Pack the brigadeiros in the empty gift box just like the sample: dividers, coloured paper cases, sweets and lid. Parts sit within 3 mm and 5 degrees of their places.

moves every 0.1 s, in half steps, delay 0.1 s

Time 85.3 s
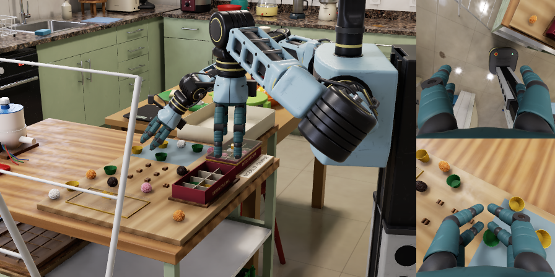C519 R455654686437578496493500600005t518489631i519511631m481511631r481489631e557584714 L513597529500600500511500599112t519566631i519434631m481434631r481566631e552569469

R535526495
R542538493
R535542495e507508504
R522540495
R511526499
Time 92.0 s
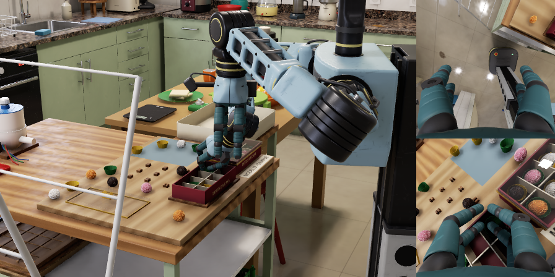C519 R500658654456572554589527536005t518489631i519511631m481511631r481489631e531588693 L513597529500600500511500599112t519566631i519434631m481434631r481566631e552569469

R502498501
R502484501
R502468504
R495444527500498497500
R490432556501494493500
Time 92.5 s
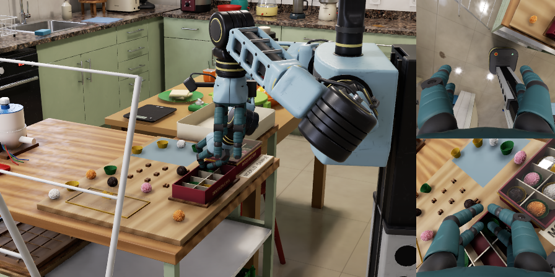C519 R500655654456572554589527536006t518489631i519511631m481511631r481489631e531587694 L512597528500600500511500599112t519566631i519434631m481434631r481566631e552569469

R477440600503490487500
R469458635506486484500
R462478658507484479500
R462490668507484479500
R461498673509484479500
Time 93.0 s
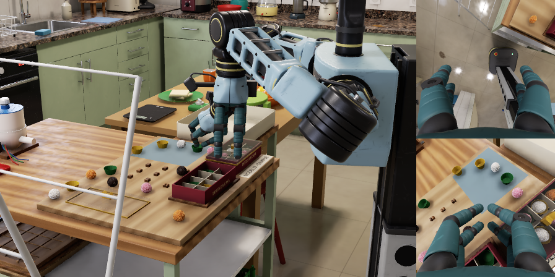C519 R494646676460575553589517543006t518489631i519511631m481511631r481489631e548580709 L513597529500600500511500599112t519566631i519434631m481434631r481566631e552569469

R459506671509482479500
R462518666511482481500
R465528652510484482500
R474538616507488488500
R484540575
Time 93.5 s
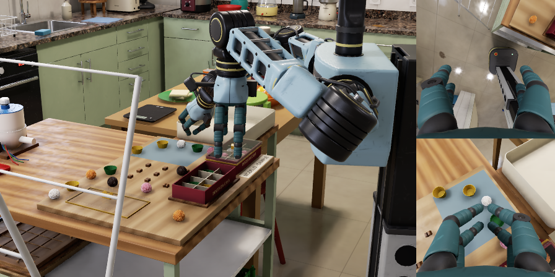C519 R486649708465577552585502553006t518489631i519511631m481511631r481489631e567582717 L513597529500600500511500599112t519566631i519434631m481434631r481566631e552569469

R494530539503496497500
R499518514
hold
hold
hold
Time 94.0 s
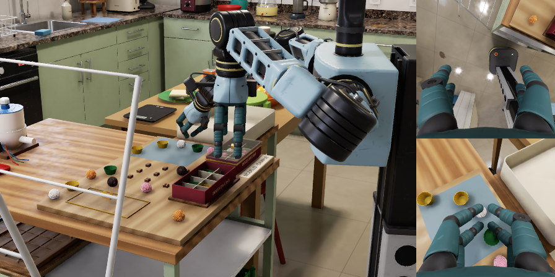C519 R485654715465578553583500555006t518489631i519511631m481511631r481489631e568583717 L513597529500600500511500599112t519566631i519434631m481434631r481566631e552569469

hold
hold
hold
R503498500
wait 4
R501498498
hold
hold
R506504489t500497499i500503500m500503500r500497500
R510512482
R514526470t500497500
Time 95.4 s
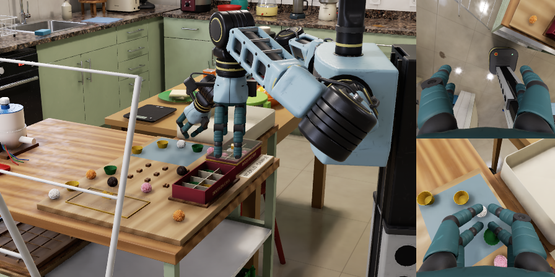C519 R485654714465578553583500555008t518488631i519512631m481512631r481488631e568583717 L513597529500600500511500599112t519566631i519434631m481434631r481566631e552569469

R517538464
R514542470
R510538482
R506526492
hold
